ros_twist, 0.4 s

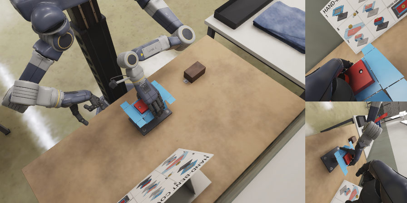R 400 -297 277, 53 6 -85, -11 99 0, 43, tips 15 7 124, 15 87 125, 6 43 74, -10 40 66, -21 39 59. L 430 -83 104, 1 0 -100, -100 4 -1, 96, tips 15 19 120, 21 -109 123, 5 -109 125, -12 -108 121, -28 -104 102. Base. Camera 867 -364 1005, -42 30 -86, 67 74 -7

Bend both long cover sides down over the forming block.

right_twist: {linear: {x: -0.001, y: 0.001, z: 0.000}, angular: {x: 0.00, y: 0.00, z: 0.00}}
right_gripper: {position: 0.043}
right_thumb: {thumb_x: 0.000, thumb_y: 0.000, thumb_z: 0.000}
right_index: {index_x: 0.000, index_y: 0.000, index_z: 0.000}
right_middle: {middle_x: 0.000, middle_y: 0.000, middle_z: 0.000}
right_ring: {ring_x: 0.000, ring_y: 0.000, ring_z: 0.000}
right_little: {little_x: 0.000, little_y: 0.000, little_z: 0.000}
left_twist: {linear: {x: 0.001, y: 0.000, z: 0.007}, angular: {x: 0.01, y: 0.11, z: -0.01}}
left_gripper: {position: 0.074}
left_thumb: {thumb_x: -0.004, thumb_y: -0.036, thumb_z: 0.005}
left_index: {index_x: -0.001, index_y: 0.032, index_z: 0.007}
left_middle: {middle_x: -0.002, middle_y: 0.007, middle_z: -0.001}
left_ring: {ring_x: 0.000, ring_y: 0.009, ring_z: 0.002}
left_little: {little_x: 0.001, little_y: 0.012, little_z: 0.007}
cmd_vel: {linear: {x: 0.000, y: 0.000}, angular: {z: 0.000}}
